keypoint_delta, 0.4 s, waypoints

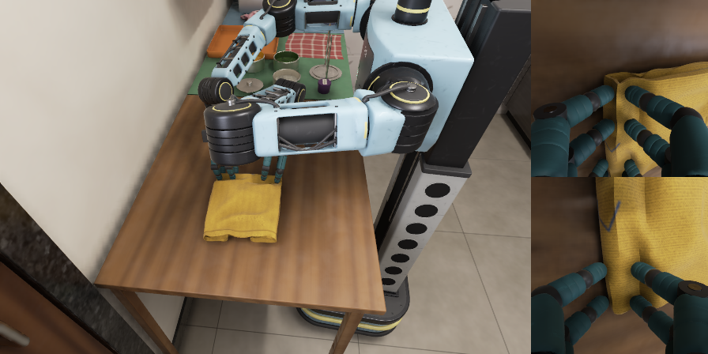R -116 632 621, 6 92 -38, -11 -37 -92, 21, tips 18 -19 131, 19 18 131, -19 18 131, -19 -19 131. L 3 632 608, -20 91 -36, -6 -37 -93, 9, tips 18 12 131, 19 -13 131, -19 -12 130, -19 13 130. Base. Camera 658, -1 72 69, 100 2 0

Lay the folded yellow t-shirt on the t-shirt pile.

R500500500500502504499498496t500499501i500500500m500501500r500500500 L500495501500497492501503508t500507500i500494500m500494501r500506501 B500500500
